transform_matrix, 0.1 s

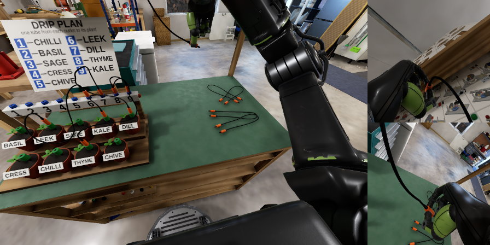R 548 -146 355, 1 -1 -100, 96 -27 1, 2, tips 17 34 106, 20 57 108, 7 45 62, -10 43 56, -22 42 51. L 662 -5 729, 100 -1 -2, -2 0 -100, 2, tips 18 -34 106, 18 -57 108, 7 -45 62, -10 -42 56, -22 -42 51. Base. Camera 101 -18 491, 65 -14 -74, -21 -98 0
right matrix: 0.269 0.963 0.012 0.548 0.963 -0.269 -0.009 -0.146 -0.005 0.014 -1.000 0.355; gripper: 0.002; thumb: 0.017 0.034 0.106; index: 0.020 0.057 0.108; middle: 0.007 0.045 0.062; ring: -0.010 0.043 0.056; little: -0.022 0.042 0.051
left matrix: -0.009 -0.022 1.000 0.662 -1.000 0.002 -0.009 -0.005 -0.002 -1.000 -0.022 0.729; gripper: 0.002; thumb: 0.018 -0.034 0.106; index: 0.018 -0.057 0.108; middle: 0.007 -0.045 0.062; ring: -0.010 -0.042 0.056; little: -0.022 -0.042 0.051
base: 0.000 0.000 0.000

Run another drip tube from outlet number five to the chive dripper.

right matrix: 0.273 0.962 0.000 0.547 0.962 -0.273 0.002 -0.144 0.002 0.000 -1.000 0.353; gripper: 0.000; thumb: 0.019 0.040 0.104; index: 0.020 0.050 0.103
left matrix: -0.014 -0.008 1.000 0.662 -1.000 0.007 -0.014 -0.007 -0.007 -1.000 -0.008 0.731; gripper: 0.000; thumb: 0.018 -0.041 0.103; index: 0.020 -0.049 0.104; little: -0.021 -0.041 0.052
